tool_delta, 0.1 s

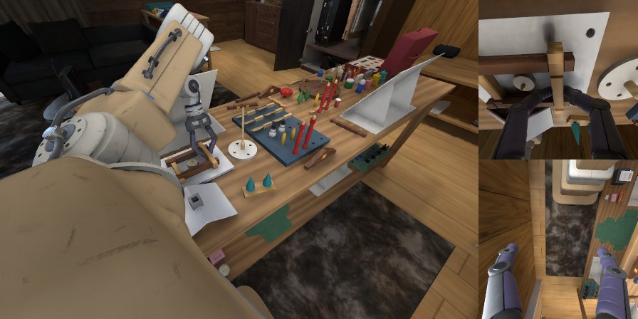R 382 232 -33, 0 100 0, -57 0 82, 126, tips 0 -74 146, 0 74 147. L -124 487 524, 18 94 -29, 84 0 54, 12, tips 0 14 145, 0 -15 146. Base. Head 55 45. Camera 537, 0 71 70, 100 0 0

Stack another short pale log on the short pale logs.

R500500500500500500500 L500500501500500500488t500491496i500515494 B500500500
